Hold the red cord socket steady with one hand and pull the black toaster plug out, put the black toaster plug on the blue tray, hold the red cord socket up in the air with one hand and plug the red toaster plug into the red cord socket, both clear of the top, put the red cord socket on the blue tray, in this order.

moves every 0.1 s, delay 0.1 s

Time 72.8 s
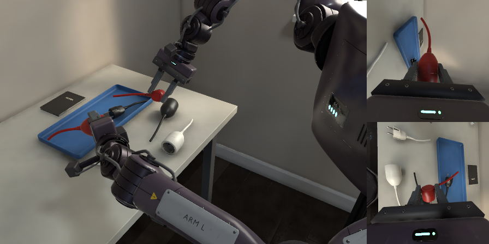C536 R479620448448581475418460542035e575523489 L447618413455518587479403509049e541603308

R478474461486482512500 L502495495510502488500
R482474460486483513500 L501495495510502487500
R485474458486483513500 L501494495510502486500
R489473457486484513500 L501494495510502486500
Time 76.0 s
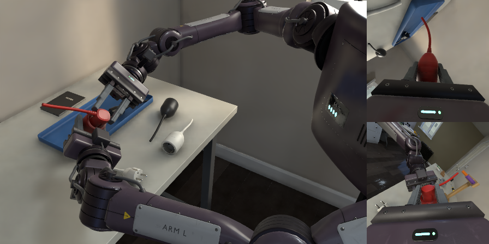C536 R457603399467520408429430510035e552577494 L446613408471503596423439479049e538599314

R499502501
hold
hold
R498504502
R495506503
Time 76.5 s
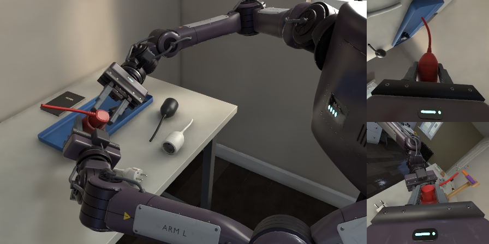C536 R456604399468520407429430510035e552578494 L446614408470504595423439478049e538599314

R494507504 L506494499
R494507504 L507493499
R494508504502502500500 L509492499
R493508505 L510490499
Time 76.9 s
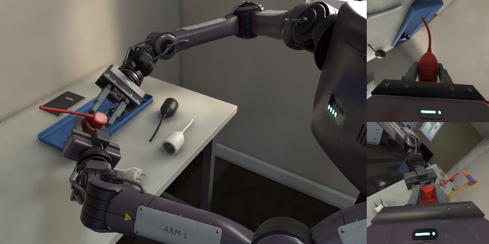C536 R455605399469519407429430510036e551580493 L446614407469505595423440478049e539601314

R492509506 L511488499501502501500
R490510507 L511488499
R491510507 L510489499
L511489500
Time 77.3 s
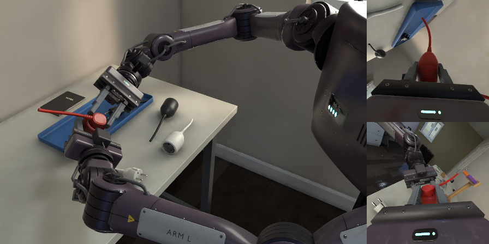C536 R454606400470518406429430510036e550581492 L446613407468505595423440477049e540602313

R492509507 L511489500
R493508507 L510489500
R495505506 L508491501
R498503504 L507493501
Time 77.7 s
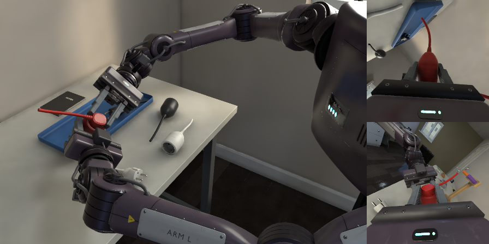C536 R454606400469518407429430510036e550581492 L446613407469505595423440478049e539601313

R501500502 L505495501
R502498501 L503497501
R504496499 L502498500
R505496498 L501500499
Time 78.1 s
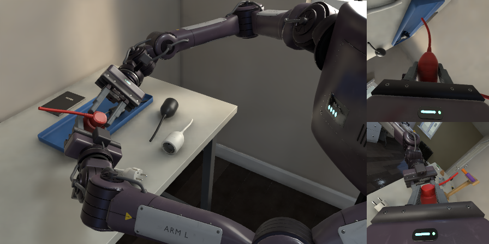C536 R454605400466521408430430511036e551579493 L447612408471503596423440478049e539600314

hold
hold
R502499499
R500501500 L500501499499500500510
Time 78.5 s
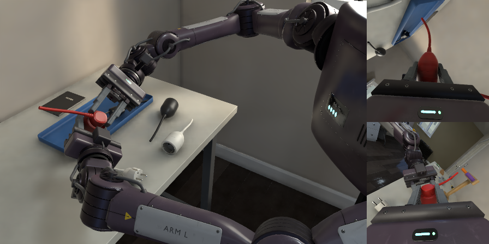C536 R454605400466521408429430510035e551579493 L447613408471503596423440478049e538600314

R500501500
hold
hold
hold
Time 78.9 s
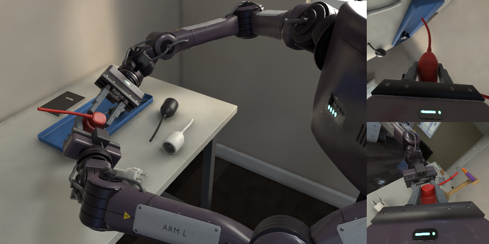C536 R454606400466521408429430510035e551580493 L446613408471503596423440479059e538600314

hold
L503499498
L504499492
L506499485
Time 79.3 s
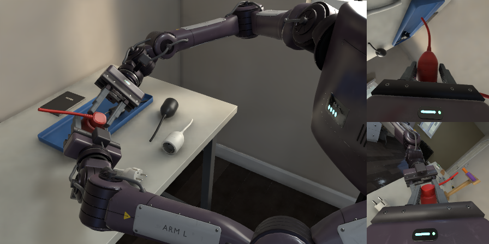C536 R454606400466521408429430510035e551580493 L447613407471504596423439479059e539600313

L508499478
L510498475
R501501501501500500500 L508498479
R499504504502501500500 L506499486
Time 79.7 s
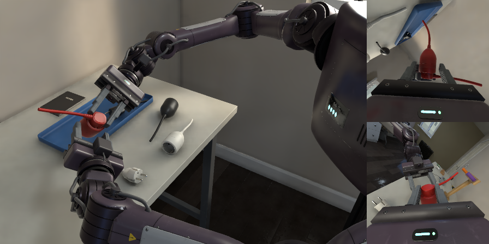C536 R454606401466522408429430509035e551580493 L450613397471504596423439479059e542605305

R496509509505503499500 L504499494
R493514515509506499500
R491518519513507498500 L502498499
R490521522515508497500
